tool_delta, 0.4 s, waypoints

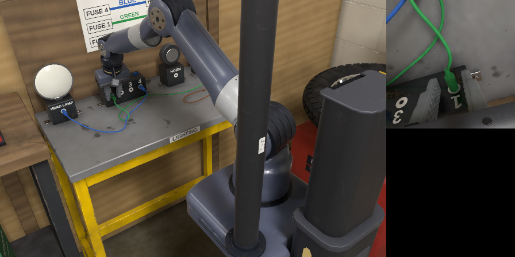R -318 636 1175, -17 95 26, -84 -1 -55, 32. Base. Camera 1541, -2 56 83, 100 4 0

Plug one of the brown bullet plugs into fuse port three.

R508458458506501518500
